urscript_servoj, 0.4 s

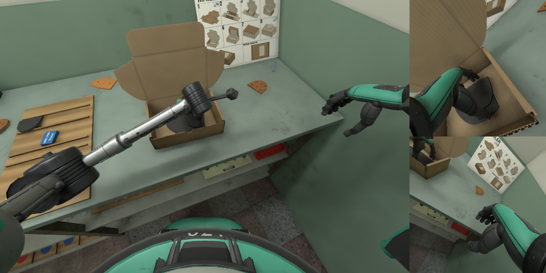R joints 25 125 -38 131 106 -22 3, 388 -359 150, 0 0 -100, 95 30 0, 60, tips 15 9 124, 21 85 126, 4 84 125, -13 85 122, -27 87 109. L joints 48 20 -60 103 9 -97 74, 505 34 26, 1 1 -100, -96 -29 -1, 89, tips 15 5 125, 24 -98 126, 7 -98 126, -10 -41 66, -21 -39 60. Torso joints 257. Base. Head 0 50. Camera 123 0 478, 55 0 -84, 0 -100 0
servoj([0.4445, 2.1750, -0.6595, 2.2886, 1.8483, -0.3830, 0.0521]) # right
rq_move(95) # right
set_thumb([0.015, 0.009, 0.124]) # right
set_index([0.021, 0.085, 0.126]) # right
set_middle([0.004, 0.084, 0.125]) # right
set_ring([-0.013, 0.085, 0.122]) # right
set_little([-0.027, 0.087, 0.109]) # right
servoj([0.8291, 0.3558, -1.0466, 1.8039, 0.1569, -1.6866, 1.2845]) # left
rq_move(20) # left
set_thumb([0.015, 0.005, 0.125]) # left
set_index([0.024, -0.098, 0.126]) # left
set_middle([0.007, -0.098, 0.126]) # left
set_ring([-0.010, -0.041, 0.066]) # left
set_little([-0.021, -0.039, 0.060]) # left
set_torso([0.257])
set_base([0.000, 0.000, 0.0000])
set_head([0.0000, 0.8775])

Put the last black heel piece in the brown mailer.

servoj([0.4430, 2.1754, -0.6581, 2.2891, 1.8468, -0.3825, 0.0543]) # right
set_thumb([0.015, 0.010, 0.124]) # right
set_index([0.020, 0.084, 0.126]) # right
set_middle([0.004, 0.085, 0.125]) # right
servoj([0.9286, 0.3497, -0.9604, 1.9131, 0.2507, -1.8765, 1.2384]) # left
rq_move(15) # left
set_thumb([0.015, 0.006, 0.125]) # left
set_index([0.023, -0.099, 0.126]) # left
set_middle([0.007, -0.099, 0.126]) # left
set_base([0.000, 0.000, -0.0001])
set_head([-0.0011, 0.8774])
